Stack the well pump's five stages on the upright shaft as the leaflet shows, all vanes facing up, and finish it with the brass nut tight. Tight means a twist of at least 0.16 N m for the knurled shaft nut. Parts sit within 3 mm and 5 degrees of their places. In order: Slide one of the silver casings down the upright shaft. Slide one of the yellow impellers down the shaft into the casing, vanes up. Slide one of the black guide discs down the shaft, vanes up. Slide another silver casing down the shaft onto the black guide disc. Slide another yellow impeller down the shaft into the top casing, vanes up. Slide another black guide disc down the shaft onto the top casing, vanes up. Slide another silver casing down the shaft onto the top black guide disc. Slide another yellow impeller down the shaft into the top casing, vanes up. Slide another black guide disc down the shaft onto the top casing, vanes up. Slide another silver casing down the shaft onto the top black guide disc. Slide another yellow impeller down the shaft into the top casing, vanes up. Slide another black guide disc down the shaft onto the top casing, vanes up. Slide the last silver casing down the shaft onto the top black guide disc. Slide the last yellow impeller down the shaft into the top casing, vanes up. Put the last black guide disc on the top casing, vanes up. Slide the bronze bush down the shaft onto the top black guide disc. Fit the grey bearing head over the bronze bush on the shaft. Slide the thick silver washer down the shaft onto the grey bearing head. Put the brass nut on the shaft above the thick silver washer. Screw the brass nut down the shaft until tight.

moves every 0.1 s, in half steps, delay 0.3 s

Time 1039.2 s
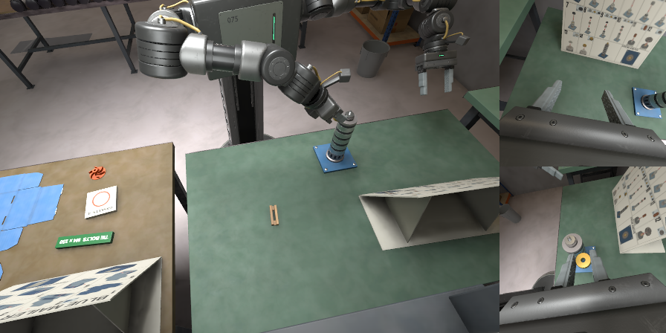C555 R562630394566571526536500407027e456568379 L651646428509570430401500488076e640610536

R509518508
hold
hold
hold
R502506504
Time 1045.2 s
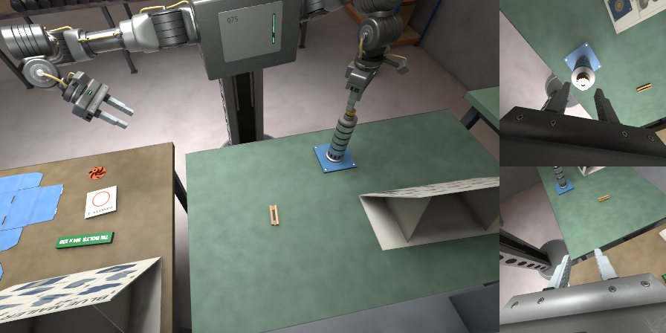C555 R398628391571570495493500400044e334600451 L570632402500600500440500420046e610545448

R391502500500508500500e502432530
R385504498500510500500e508424517 L500500500
R383504497500510500500e513414506
R389502496501512503500e519412493
R406502495501512503500e518428490
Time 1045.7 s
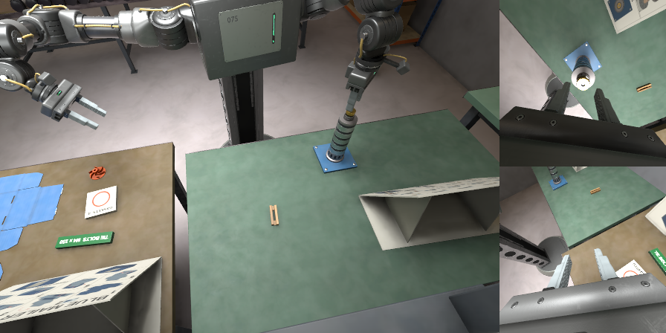C555 R373628391571570490487500401044e334584460 L570632402500600500440500420046e610545448

R433502498501512503500e515450488
R463502498500508500500
hold
hold
hold
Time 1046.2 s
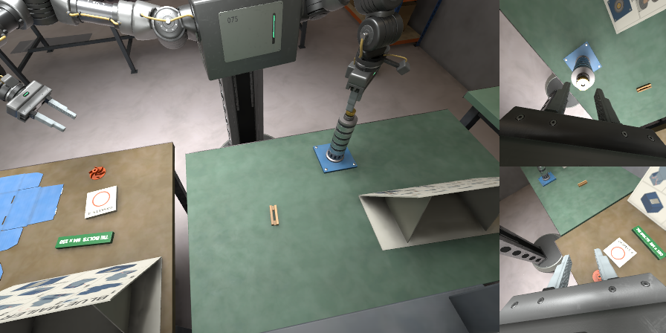C555 R353628390569571484478500402044e338569457 L570632402500600500440500420046e610545448

hold
L500502500
L500514500
L501526498
L503530499
L502528501
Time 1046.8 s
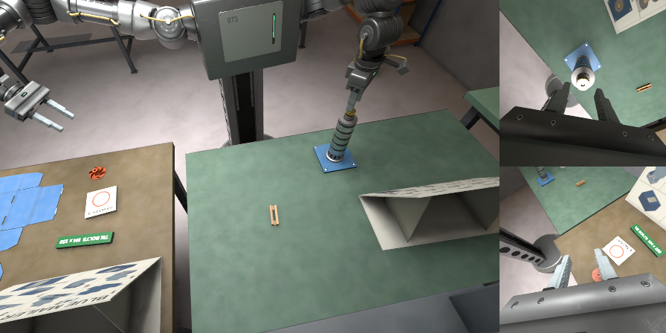C555 R353628390569571484477500403044e338569457 L570633402500600500440500420046e610546447

L500522500
L500516500
L500508500
hold
hold
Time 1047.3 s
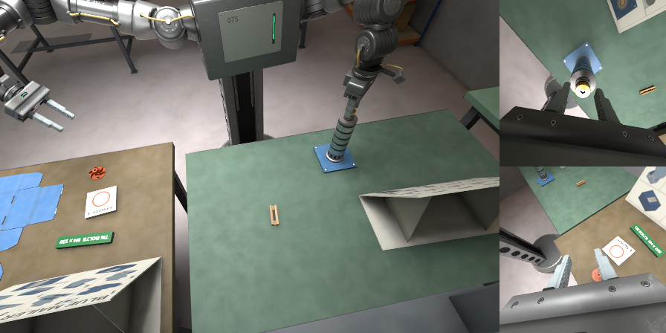C555 R353628390569571484477500403044e338569457 L571639402500600500440500420046e611549445

L500500500500500500460
L500500500500500500460
L500500500500500500460
L500500500500500500470
L500500500
hold
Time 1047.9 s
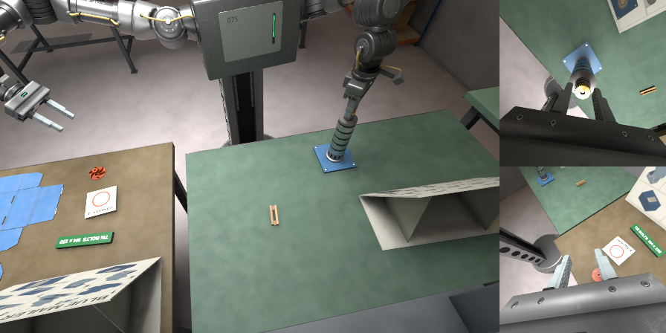C555 R353628390569571484477500403044e338569457 L571640402500600500440500420027e611550445

L500500500500508500500
L500500500500542500500
L500500500500582500500e495488504
L500500500500606500500
L500500500500610500500
L500500500500610500500e495490504
